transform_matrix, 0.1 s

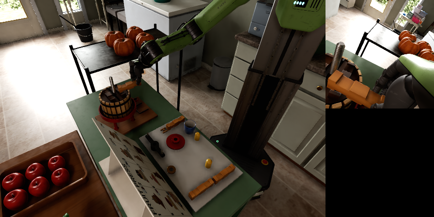R 405 -542 249, 6 -10 -99, -48 -88 6, 16, tips 15 30 124, 24 61 126, 6 61 125, -10 43 56. Base. Camera 973 -27 771, -61 -40 -68, -53 85 -2
matrix: 0.877 -0.476 0.060 0.405 -0.469 -0.877 -0.104 -0.542 0.102 0.063 -0.993 0.249; gripper: 0.016; thumb: 0.015 0.030 0.124; index: 0.024 0.061 0.126; middle: 0.006 0.061 0.125; ring: -0.010 0.043 0.056
base: 0.000 0.000 0.000

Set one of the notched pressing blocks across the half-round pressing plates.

matrix: 0.877 -0.476 0.060 0.405 -0.469 -0.877 -0.106 -0.543 0.103 0.065 -0.993 0.249; gripper: 0.002; thumb: 0.018 0.055 0.114; index: 0.021 0.046 0.120; middle: 0.005 0.051 0.120
